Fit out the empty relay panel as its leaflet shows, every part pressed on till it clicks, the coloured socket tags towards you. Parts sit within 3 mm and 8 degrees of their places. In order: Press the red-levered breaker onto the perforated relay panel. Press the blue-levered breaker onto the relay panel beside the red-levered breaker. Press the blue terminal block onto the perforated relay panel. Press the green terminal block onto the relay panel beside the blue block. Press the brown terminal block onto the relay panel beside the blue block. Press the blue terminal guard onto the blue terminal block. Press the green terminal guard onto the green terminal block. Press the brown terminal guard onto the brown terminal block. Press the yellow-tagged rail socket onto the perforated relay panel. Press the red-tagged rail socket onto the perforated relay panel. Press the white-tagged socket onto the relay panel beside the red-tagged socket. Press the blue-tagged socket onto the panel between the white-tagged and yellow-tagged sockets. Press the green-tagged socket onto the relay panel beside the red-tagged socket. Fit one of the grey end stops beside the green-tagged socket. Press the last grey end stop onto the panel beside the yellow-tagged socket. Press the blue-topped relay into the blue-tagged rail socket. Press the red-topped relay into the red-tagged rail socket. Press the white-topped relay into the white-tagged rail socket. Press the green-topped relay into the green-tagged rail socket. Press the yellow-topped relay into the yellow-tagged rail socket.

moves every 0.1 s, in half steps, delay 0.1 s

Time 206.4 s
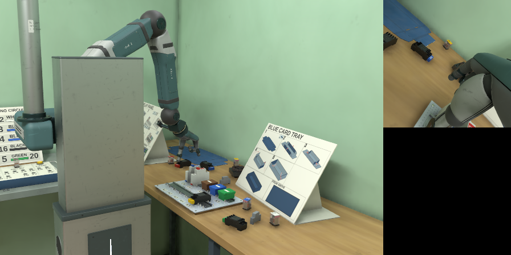C511 R501612663498599516579492561065t515492624i515601625m506543574e466478615

R496506643510494507500
R490510640510494507500
R484514632510496507500
R483520614510498507500
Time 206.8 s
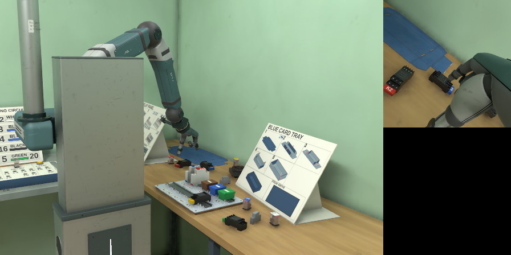C511 R500614693492597521576493564065t515492624i515601625m506543574e461486625

R482526594510500507500
R486534564507504507500
R489536537507506507500
R495524517
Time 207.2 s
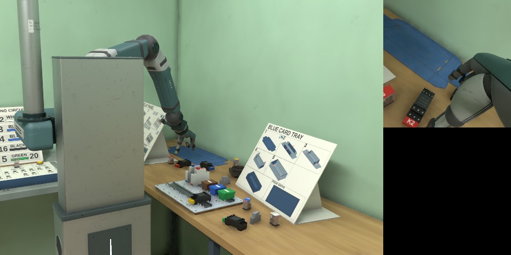C511 R496620711486595527578494563065t515492624i515601625m506543574e458498633

hold
hold
R500500500
R500504503
